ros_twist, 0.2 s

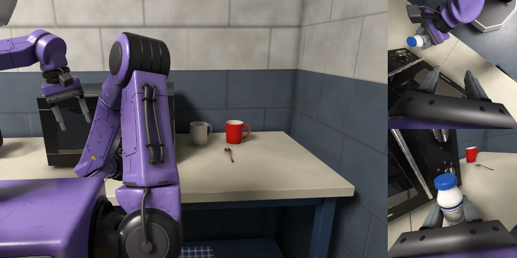R 518 -171 73, 85 -44 -29, -46 -89 0, 43. L 473 1 222, 11 -18 -98, -38 90 -21, 58. Camera -300 -292 423, 96 -6 -29, -7 -100 0

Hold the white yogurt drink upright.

right_twist: {linear: {x: -0.036, y: 0.231, z: -0.005}, angular: {x: 0.00, y: -0.01, z: 0.29}}
right_gripper: {position: 0.033}
left_twist: {linear: {x: 0.012, y: -0.021, z: -0.048}, angular: {x: 0.28, y: 0.07, z: -0.61}}
left_gripper: {position: 0.058}
